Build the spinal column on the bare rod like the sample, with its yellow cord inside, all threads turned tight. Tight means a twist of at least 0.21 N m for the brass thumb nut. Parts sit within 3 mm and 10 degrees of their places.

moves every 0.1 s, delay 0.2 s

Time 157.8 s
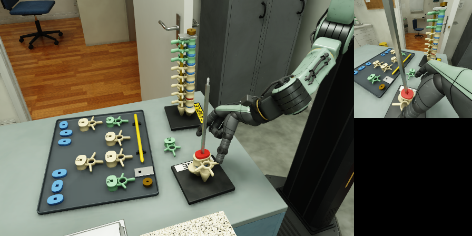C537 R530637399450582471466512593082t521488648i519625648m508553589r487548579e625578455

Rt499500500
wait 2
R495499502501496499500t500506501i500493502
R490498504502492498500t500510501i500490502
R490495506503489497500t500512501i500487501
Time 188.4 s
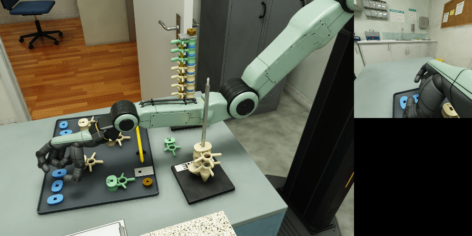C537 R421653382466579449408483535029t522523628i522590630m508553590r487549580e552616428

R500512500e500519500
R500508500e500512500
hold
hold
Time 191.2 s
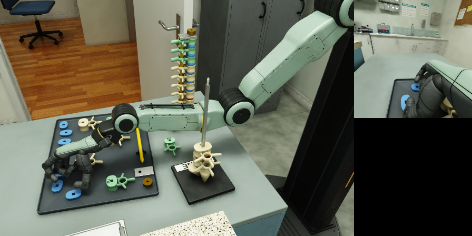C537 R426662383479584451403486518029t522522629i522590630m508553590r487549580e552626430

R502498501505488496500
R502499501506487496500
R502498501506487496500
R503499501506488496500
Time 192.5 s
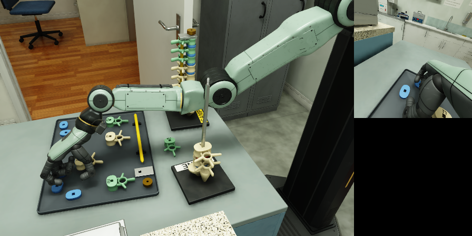C537 R430661385510594467404500472029t522522629i522590630m508553590r487549580e537610432

R503511485
R503514486500499501500
R502516492
R501514497
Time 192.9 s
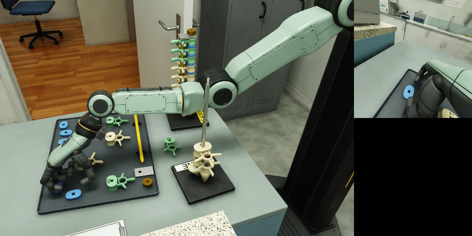C537 R431664380510594467404500471029t522522629i522590630m508553590r487549580e536609430

R500509500500500500500
R500505500
hold
hold
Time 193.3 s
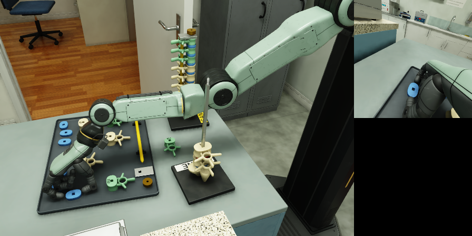C537 R431670379510594467404500471029t522522629i522590630m508553590r487549580e536609429

Rt500503500i500497500
Rt500505500i500495500
hold
Rt500504500i500495500
Rt500500499i500499500
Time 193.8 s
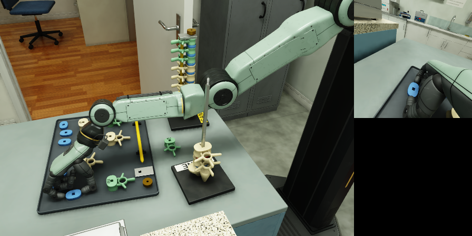C537 R431670379510594467404500471025t522526629i522586630m508553590r487549580e536609429

Rt500502499i500498499m500500498r500500498
Rm500499496r500500496
hold
R500498500i500498500m500500496r500500496
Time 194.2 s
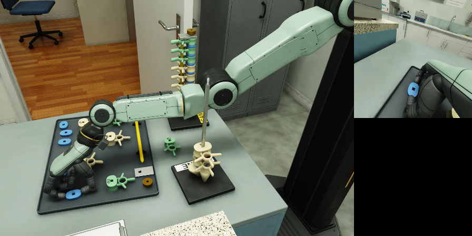C537 R431670379510594467404500471023t522527628i522585630m508553588r487549578e537609429

R500495500m500500496r500500497
R500490500r500501497
R500487500
R499484500
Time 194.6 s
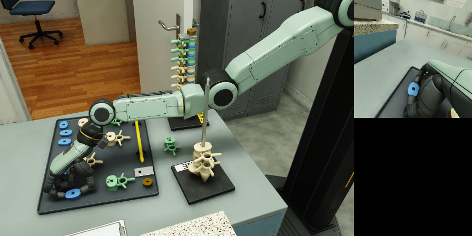C537 R431668379510594467404500471022t522527629i522585631m508552583r487549574e537609429

R499483500
R500487500
R500494500
hold
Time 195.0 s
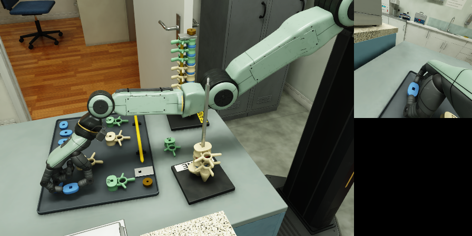C537 R431662379510594467404500471022t522527629i522585631m508552583r487550573e537609429

hold
hold
R500498500
R500495500e500496500
R500491500e500491500
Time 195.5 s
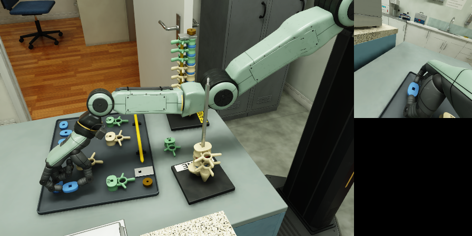C537 R431661379510594467404500471022t522527629i522585631m508552583r487550573e537609429

R500487500e500486500
R501483500e500482500
R501479500e500479500
R500476500e500478500
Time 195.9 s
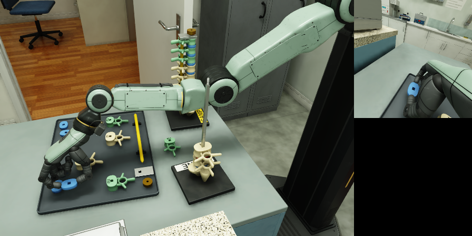C537 R431657379510594467404500471022t522527629i522585631m508552583r487550573e537606429

R500473500e499479500
R500476500e500480500
R500480500e500480500
R500481500e500480500
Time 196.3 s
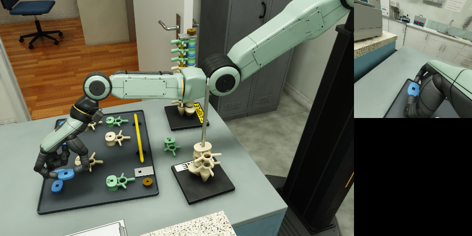C537 R431645379510594467404500471022t522527629i522585631m508552583r487550573e537594429

R500481500e500480500
R500480500e500480500
R500481500e500480500
R500480500e500480500
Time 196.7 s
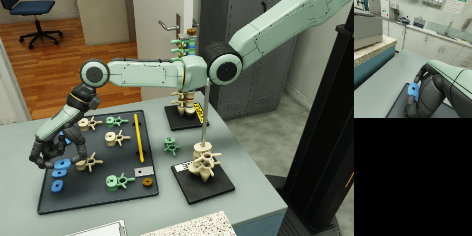C537 R431636379510594467404500471022t522527629i522585631m508552583r487550573e537585429

R501480500e500480500
R501479500e500479500
R500479500e500478500
R500479500e499478500
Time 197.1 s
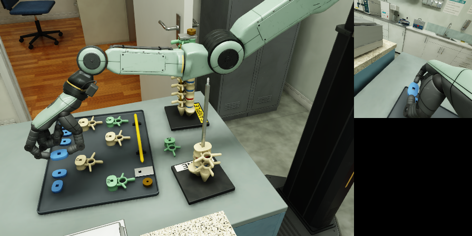C537 R431627379510594467404500471022t522527629i522585631m508552583r487550573e537576429

R500479500i500497499m500501499e500479500
R500479500e500479500
R500478500e500479500
R500479500e500479500
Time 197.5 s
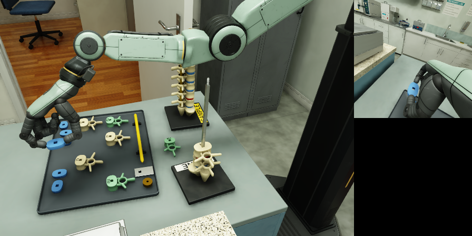C537 R431619379510594467404500471022t522527629i522585631m508552583r487550573e537569429

R500479500e500479500
R500480500e500479500
R500480500e500479500
R500479500e500479500
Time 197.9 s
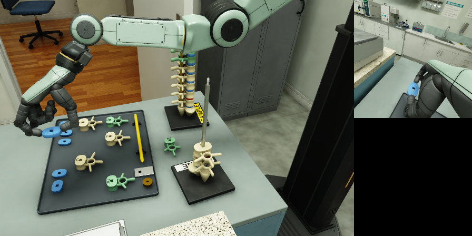C537 R431609379510594467404500471023t522527629i522585631m508553582r487550573e537559429

R500479500e500479500
R500482500e500479500
R500487500e500481500
R500492500e500488500
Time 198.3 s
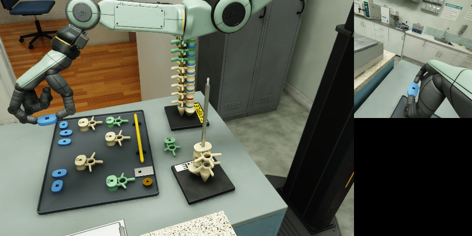C537 R431600379510594467404500471023t522527629i522585631m508553582r487550573e537550429

hold
hold
R500499500
hold
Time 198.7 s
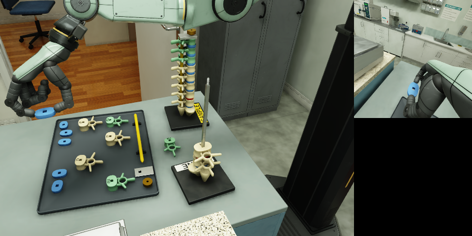C537 R431596379510594467404500471023t522527629i522585631m508553582r487550573e537544429

hold
R510497503
R521496506
R529496507500499500500
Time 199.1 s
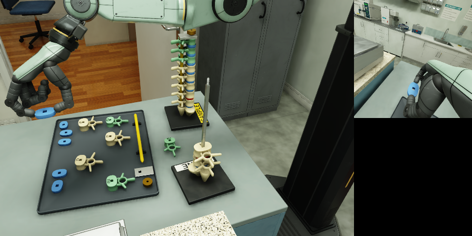C537 R431596379510594467404500471023t522527629i522585631m508553582r487550573e537544429

R532494508
R534494509i501496499
R538493510500499499500t501502500m500500499r500500499
R541492512t501503499i501495498m500500498r500500498
